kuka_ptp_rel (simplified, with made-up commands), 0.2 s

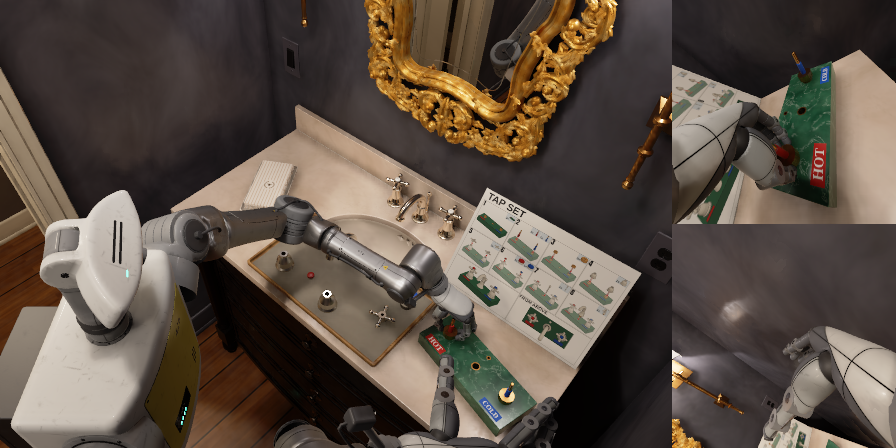R joints 60 33 -2 139 36 -101 122, 583 -145 688, 50 86 -13, 86 -51 -3, 104, tips 9 -10 133, 25 112 135, 7 113 135, -11 113 131. L joints 30 48 -39 96 44 -55 20, 683 303 70, -1 0 -100, -93 38 1, 31, tips 15 -28 134, 25 -75 135, 7 -75 136, -11 -43 71. Torso joints 921. Base. Camera 402 -435 1288, -1 67 -74, 100 0 -1

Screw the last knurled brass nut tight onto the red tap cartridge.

R: PTP_REL {A1 0.01, A2 -0.02, A3 -0.05, A4 -0.01, A5 -0.04, A6 0.01, A7 0.00}
L: PTP_REL {A1 0.14, A2 0.46, A3 -0.43, A4 0.07, A5 0.65, A6 0.74, A7 -0.85}
L: GRIP(25.5)
L: SET_thumb({thumb_x -0.7, thumb_y -2.8, thumb_z -0.8})
L: SET_index({index_x 0.1, index_y 1.7, index_z 0.1})
L: SET_middle({middle_x 0.0, middle_y -0.2, middle_z -0.6})
